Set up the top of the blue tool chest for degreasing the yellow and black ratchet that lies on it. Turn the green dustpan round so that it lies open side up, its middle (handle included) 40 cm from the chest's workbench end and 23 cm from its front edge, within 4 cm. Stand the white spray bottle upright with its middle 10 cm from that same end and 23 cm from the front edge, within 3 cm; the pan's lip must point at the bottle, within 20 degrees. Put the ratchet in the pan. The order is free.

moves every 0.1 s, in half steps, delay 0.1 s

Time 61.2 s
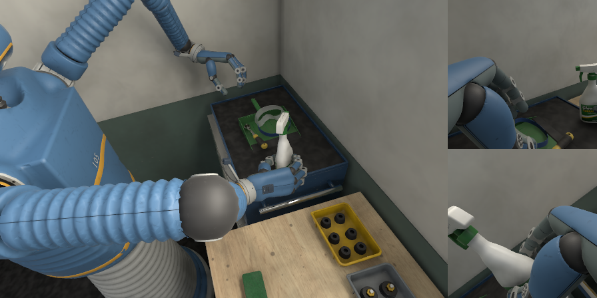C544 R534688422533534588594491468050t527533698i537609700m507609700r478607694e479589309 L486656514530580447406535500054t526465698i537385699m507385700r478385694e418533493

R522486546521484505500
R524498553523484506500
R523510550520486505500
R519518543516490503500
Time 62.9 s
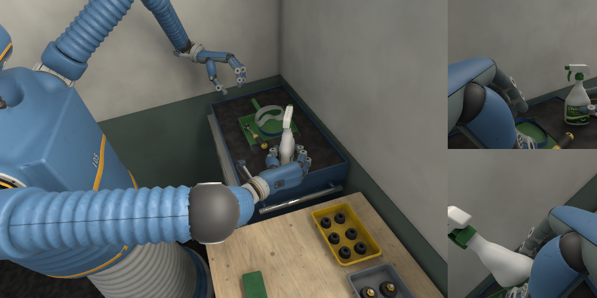C544 R539692436521521596598499479056t528529699i537612700m507611700r478610694e479601313 L486656514530580447406535500054t526465698i537385699m507385700r478385694e418533493

Rt499489500i500514500m500515500r500515500
R497496497t499487499i500518499m500518499r500521500
Rt499492499m500514499r500516500
Ri500507500r500509500
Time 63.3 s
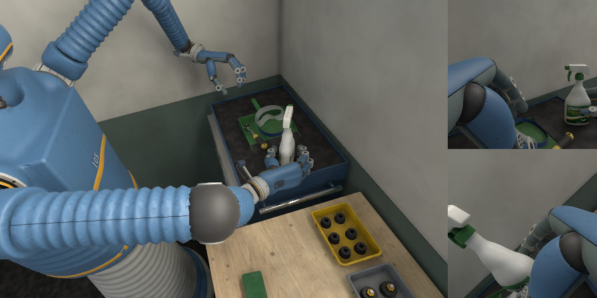C544 R539692436521521596598499479086t526517698i537630699m507630699r478630694e479601313 L486656514530580448406535500054t526465698i537385699m507385700r478385694e418533493

hold
hold
R496494492
R489488471e500500475
R481480445e501490456
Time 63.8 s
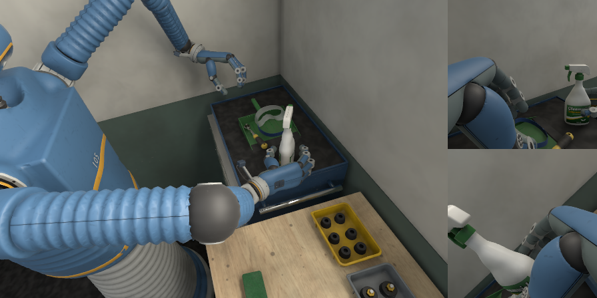C544 R538692435521521596598499479088t526518698i537632700m507632699r478632694e479600313 L486656514530580447406535500054t526465698i537385699m507385700r478385694e418533493

R471472412
R463460392500498500500
R459446380495498502500
R457430379488496504500
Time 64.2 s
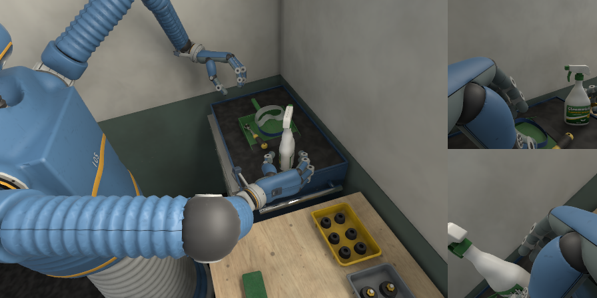C544 R534687420522522595598499478088t526518698i537632700m507632699r478632694e479594300 L486656513530580447406535500054t526465698i537385699m507385700r478385694e418533493

R460412384480498508500
R463400394473496510500e466348408
R465398405471496509500
R469406417471496509500
